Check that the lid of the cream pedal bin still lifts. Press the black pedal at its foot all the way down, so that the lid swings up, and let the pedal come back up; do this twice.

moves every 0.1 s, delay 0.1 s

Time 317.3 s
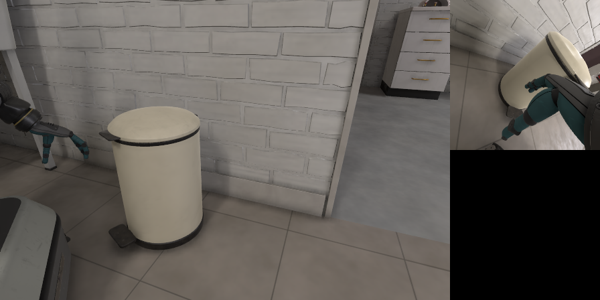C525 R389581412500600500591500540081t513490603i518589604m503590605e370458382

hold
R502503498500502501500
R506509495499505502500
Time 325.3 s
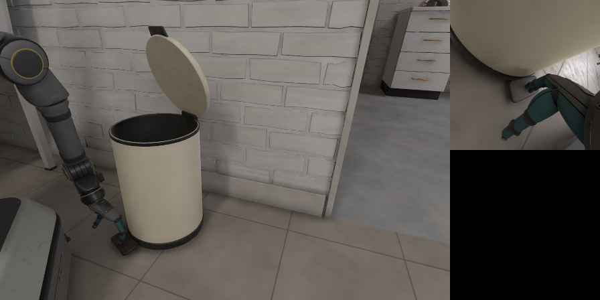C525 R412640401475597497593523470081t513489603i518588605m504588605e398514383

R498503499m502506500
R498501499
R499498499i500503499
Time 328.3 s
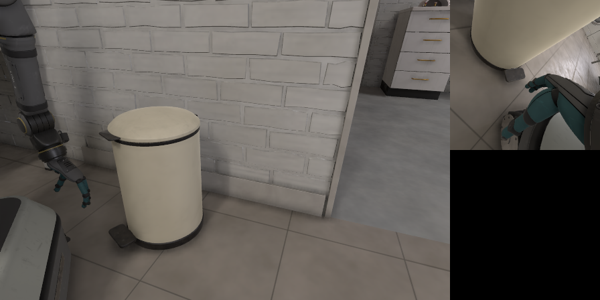C525 R393606400473596498592526470081t513490603i518589604m503590605e392479387

hold
R500499499
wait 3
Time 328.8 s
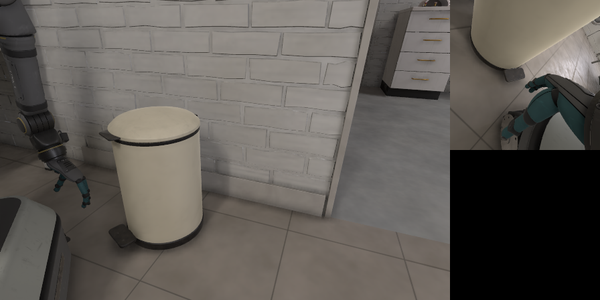C525 R393606400473596498592526470081t513490603i518589604m503590605e392478387

hold
hold
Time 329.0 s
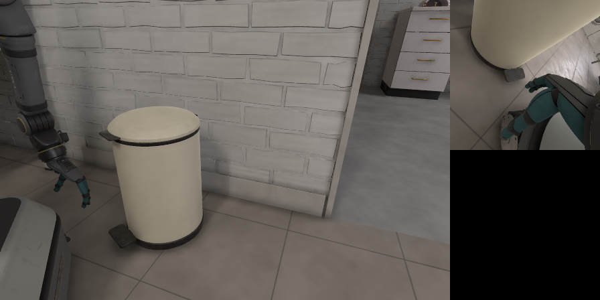C525 R393606400473596498592526470081t513490603i517589604m503590605e392478387

hold
hold
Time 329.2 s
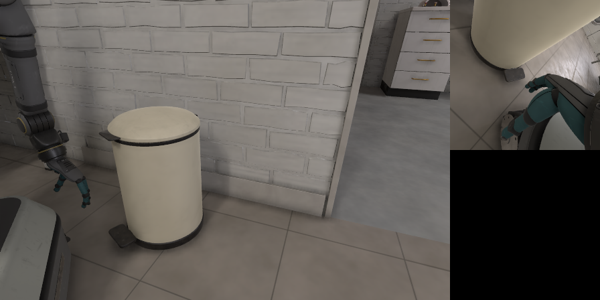C525 R393606400473596498592526470081t513490603i517589604m503590605e392478387

done
